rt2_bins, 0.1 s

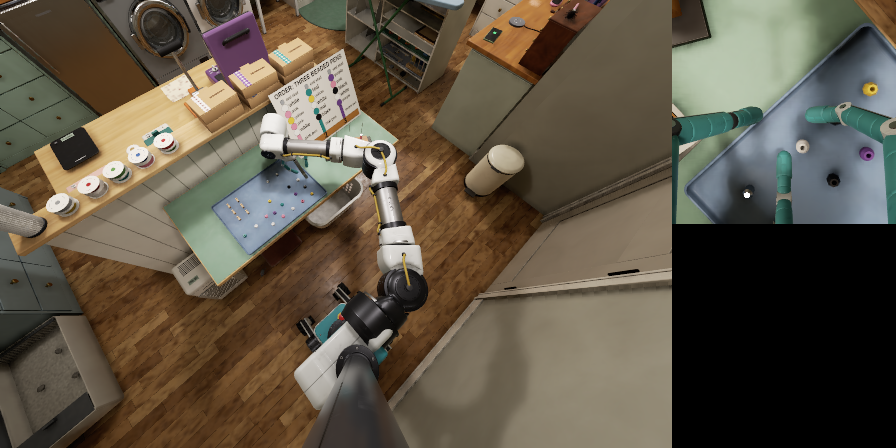R 679 -327 57, -8 -21 -98, -32 93 -17, 46, tips 0 -29 199, 25 15 199, -26 15 200. Base. Camera 130 -44 951, 27 -24 -93, -66 -75 0

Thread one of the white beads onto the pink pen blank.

0 129 133 127 136 124 116 188 128 128 128 128 128 128 128 128 128 128 128 128
